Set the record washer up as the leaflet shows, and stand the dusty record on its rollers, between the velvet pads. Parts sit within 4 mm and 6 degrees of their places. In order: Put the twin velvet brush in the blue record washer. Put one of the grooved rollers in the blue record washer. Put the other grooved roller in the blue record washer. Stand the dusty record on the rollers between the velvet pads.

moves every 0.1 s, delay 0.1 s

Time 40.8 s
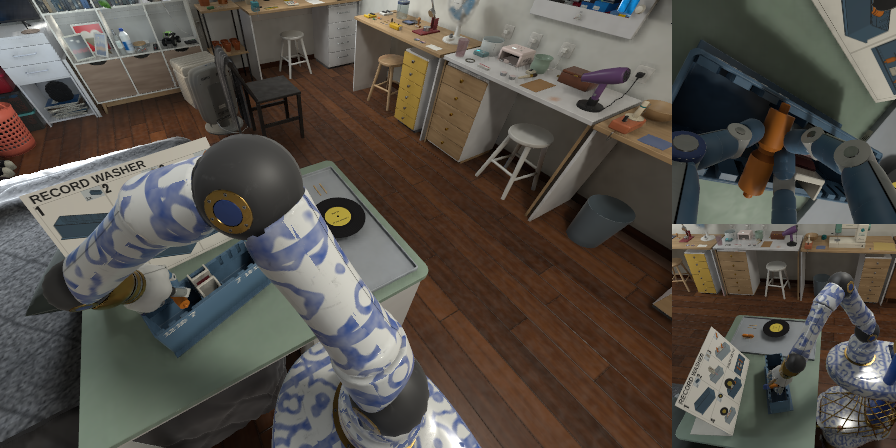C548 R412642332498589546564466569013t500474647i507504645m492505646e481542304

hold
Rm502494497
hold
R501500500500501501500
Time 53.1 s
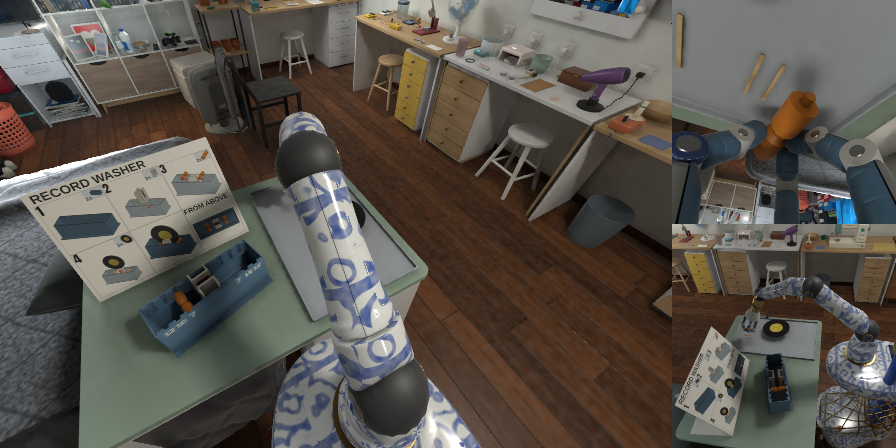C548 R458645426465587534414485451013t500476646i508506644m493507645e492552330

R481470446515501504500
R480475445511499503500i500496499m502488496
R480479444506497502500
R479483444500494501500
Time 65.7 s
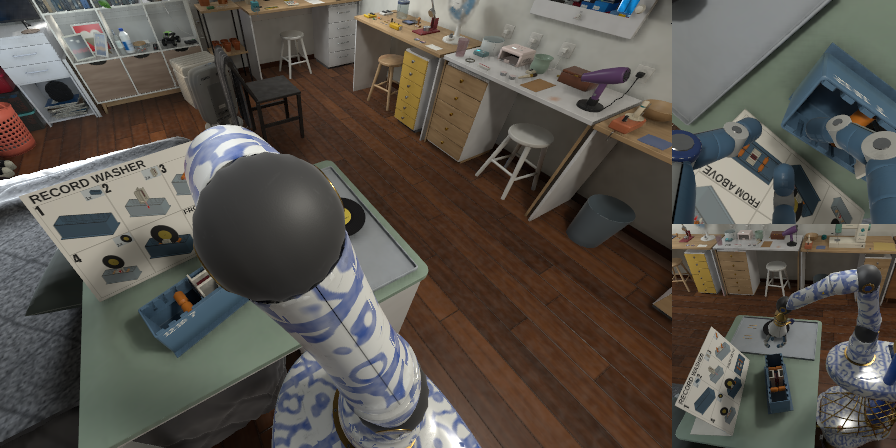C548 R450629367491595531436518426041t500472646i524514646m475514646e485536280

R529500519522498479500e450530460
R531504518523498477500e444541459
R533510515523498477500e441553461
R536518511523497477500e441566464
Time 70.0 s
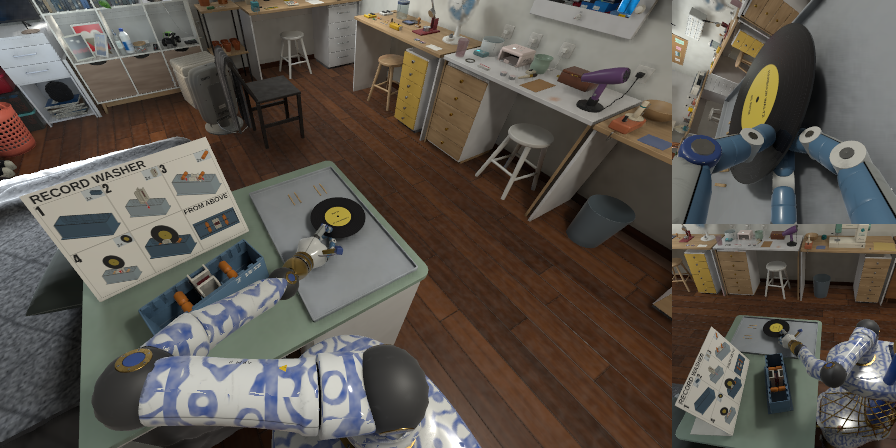C548 R494667392538534586486594469005t500484647i507503648m493503648e435606276

Rt500520489i477487480m524487480
R500499500t500525483i470484471m530484471
R500490500t500524485i471485473m529485473
R500479500
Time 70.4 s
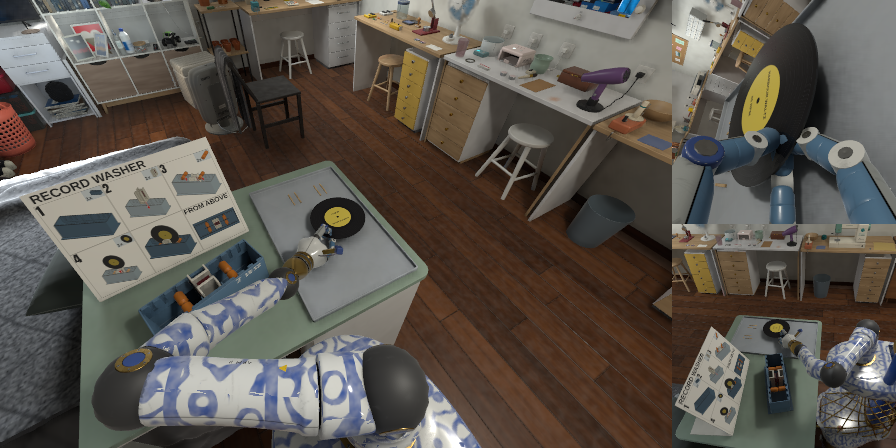C548 R494666392538534586486594469000t500489644i505501645m495501645e435604276

R498465499499501501500t500522486
R495452497498504503500m529485474
R489446494495509506500
R483446491492515509500e507486471
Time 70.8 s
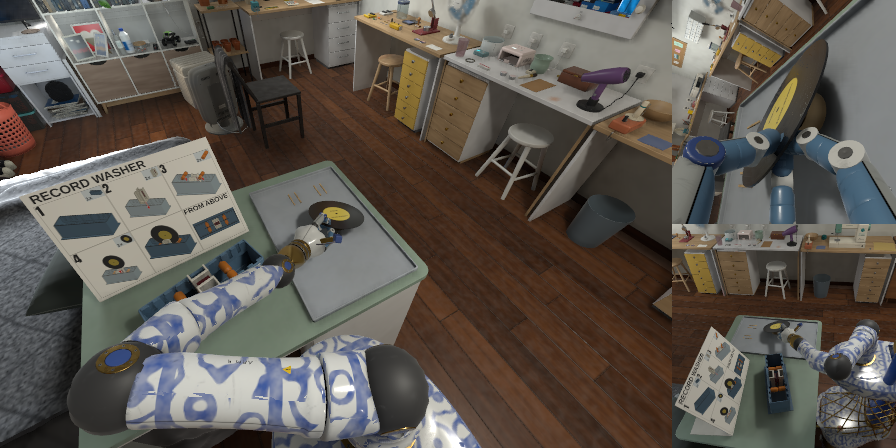C548 R492646390542540581479592466000t500489644i505501644m495501645e439589270

R479450489491518511500
R478453488491520512500e500503494
R477458487490520513500e499500508
R477462487489520513500
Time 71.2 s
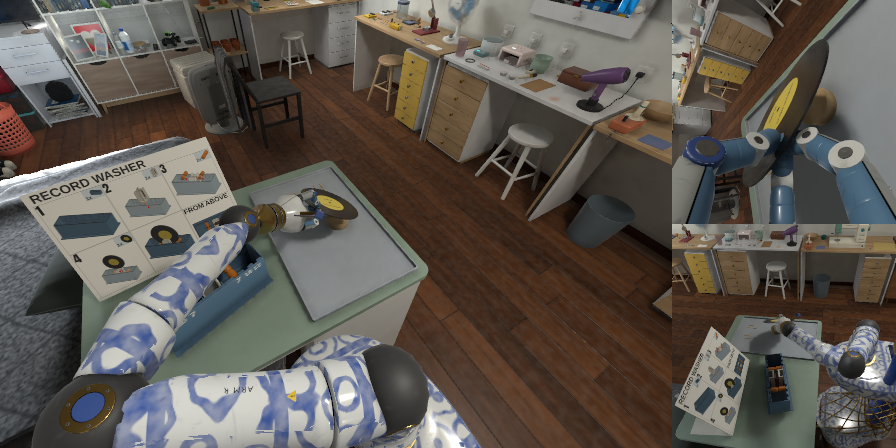C548 R484628385551558563456581462000t500489644i505501644m495501645e440587266

R479467488489520512500
R479471489489521513500
R479477489489521513500
R480481488489520513500
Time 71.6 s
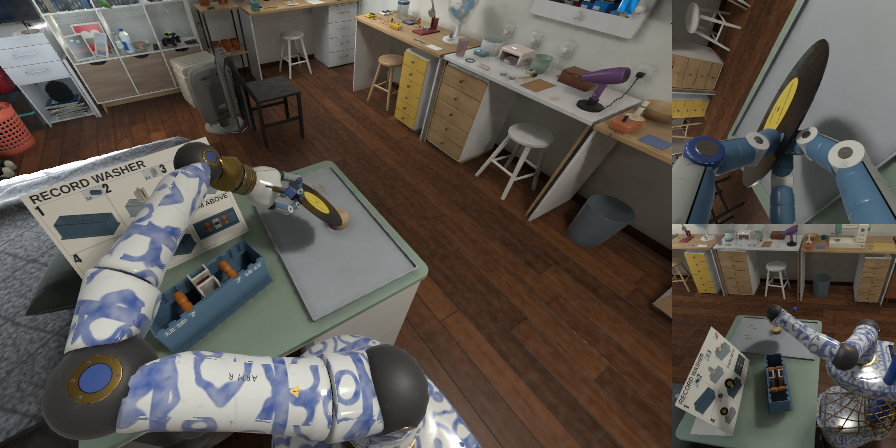C548 R474615379553577536430564467000t500489644i505501644m495501645e442579277

R480484488488520513500
R479487488488520513500
R479489489488521514500
R480491488488521514500e517481531
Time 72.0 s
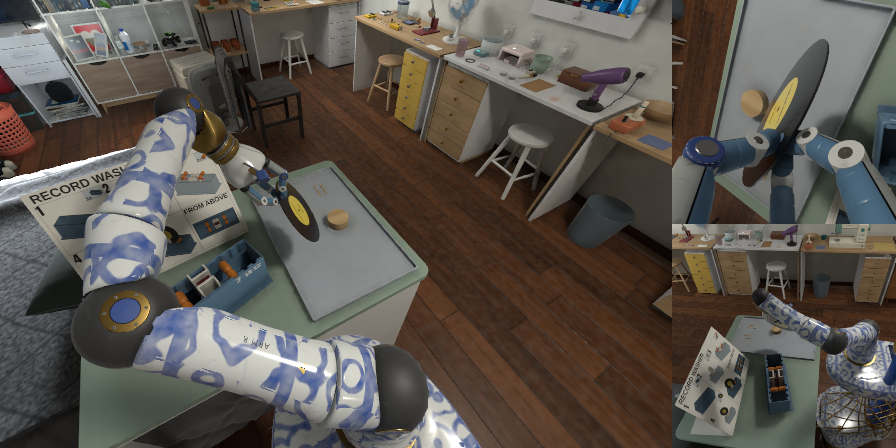C548 R465608372544590507412544482000t500489644i505501644m495501645e447572291

R481493488489520514500
R480495488489520514500e516485522
R480496488488520514500e519482520
R481497488488520514500e520480516
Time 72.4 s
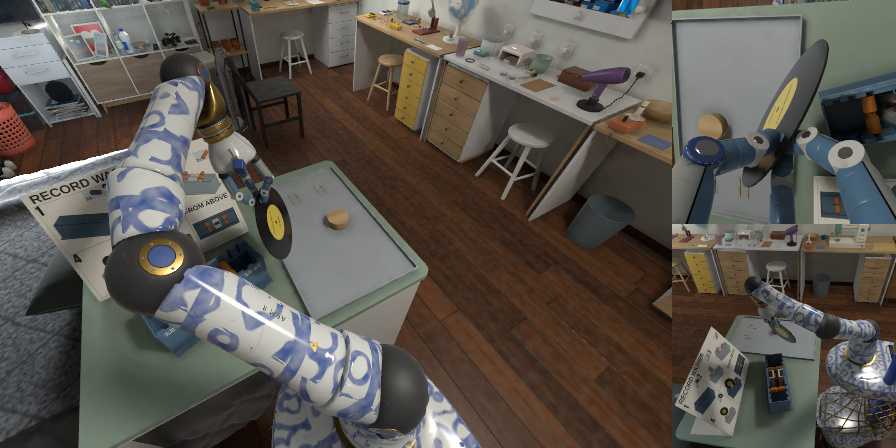C548 R456605366523596482403524504000t500489644i505501644m495501645e454564300

R481498487488520514500e521480511
R480499486488520514500e521480507
R480499487489520514500e521480503
R480498487489521514500e521480500
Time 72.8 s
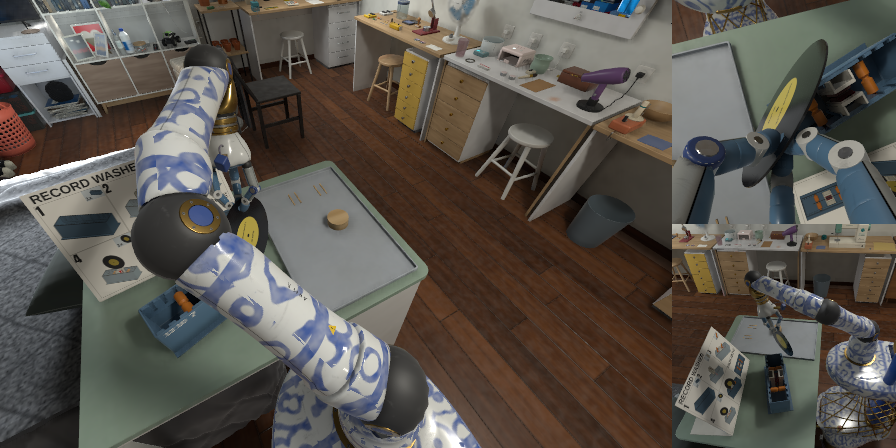C548 R447604359496592462405508530000t500489644i505501644m495501645e463556303

R480498487489521514500e523479498
R480499487489520514500e525478496
R481499487489519514500e526479494
R482500487490518513500e522482492
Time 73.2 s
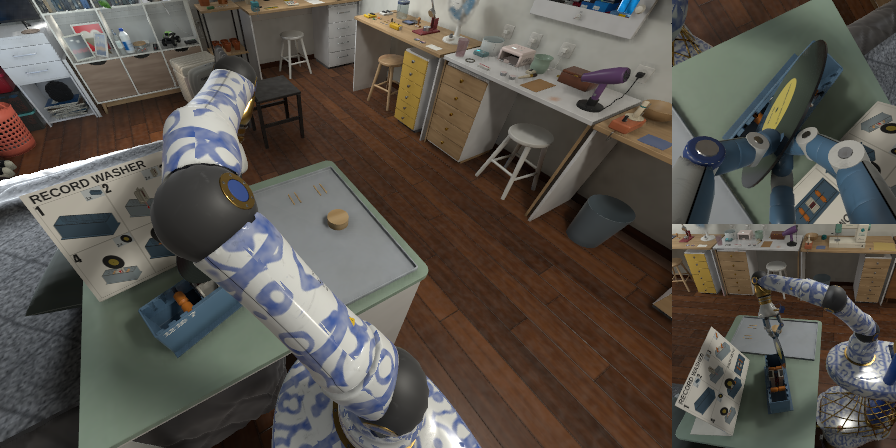C548 R436603352461579453420496560000t500489644i505501644m495501645e473547302

R486506490493514509500
R490511493495510506500
R494509497
hold
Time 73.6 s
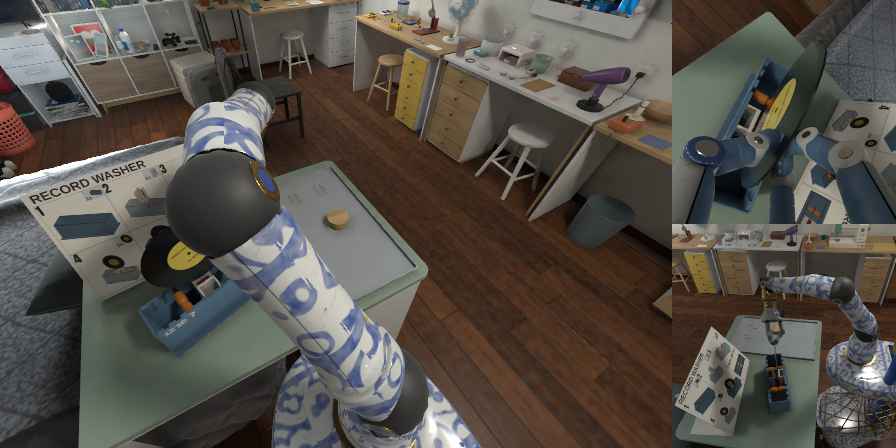C548 R431605349447571453430495571000t500489644i505501644m495501645e476544300

hold
hold
R498503503499498500500
R497507505498497500500
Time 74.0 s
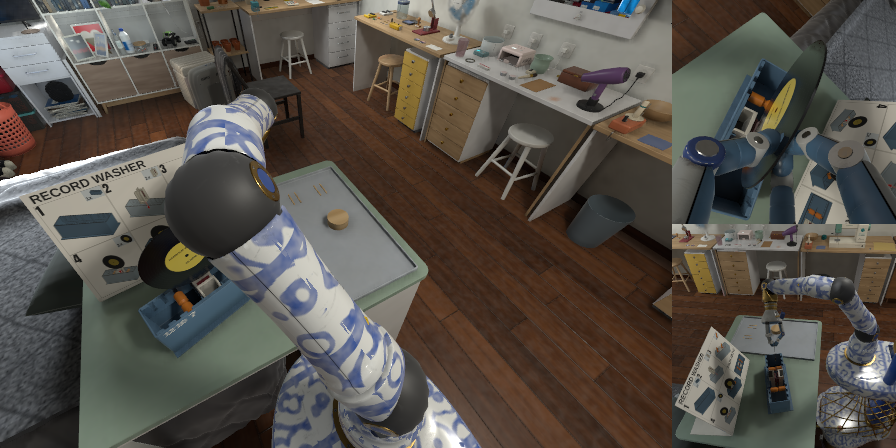C548 R431606349447571453429495571000t500489644i505501644m495501645e475545301

R497510505498497500500
R499511502
R500513500
R500513500
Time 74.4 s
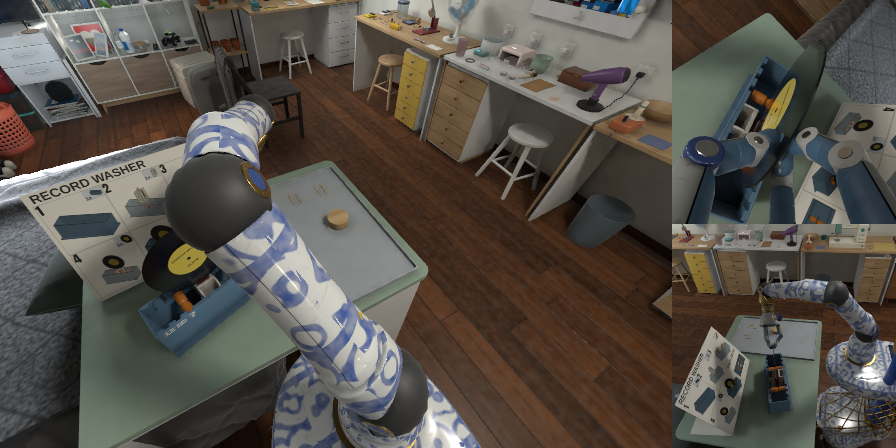C548 R430612350449570450428496569000t500489644i505501644m495501645e472548304

R500515501
R500517501
R499518501499500499500
R498517501
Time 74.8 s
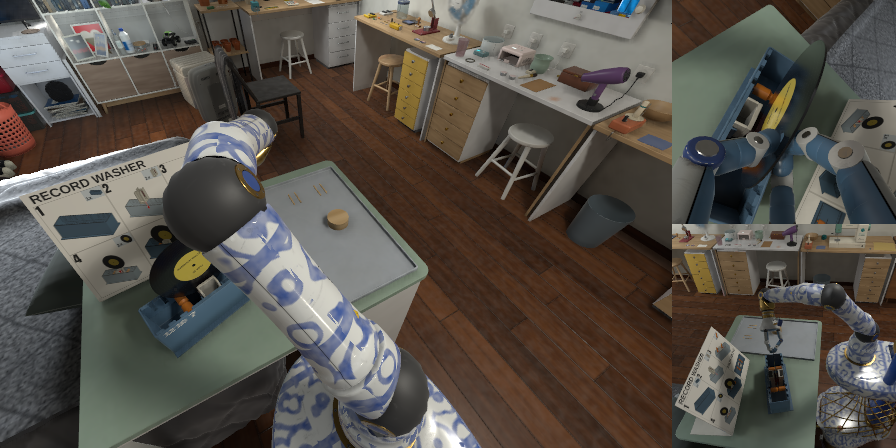C548 R430619351449570449427497569000t500489644i505501644m495501645e470550306

R498513502499500499500
R499509501499500499500
R500505501
hold
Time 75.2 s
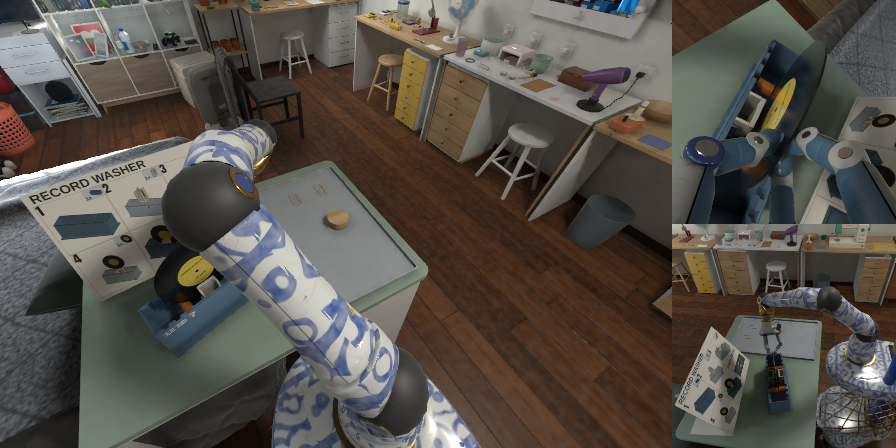C548 R429623351450570449427499569000t500489644i505501644m495501644e468553308

hold
R500500499
hold
hold
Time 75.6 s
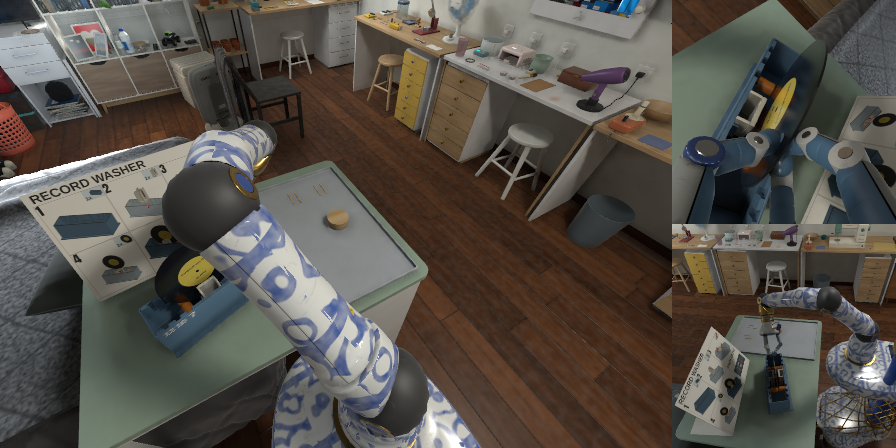C548 R429623351450570449427499569000t500489644i505501644m495501644e468553308

hold
Rt500520487i474486477m527487477
Rt500510495i487493491m513493491
Rt500499500i499500500m500500501
Ri501500500m499500500
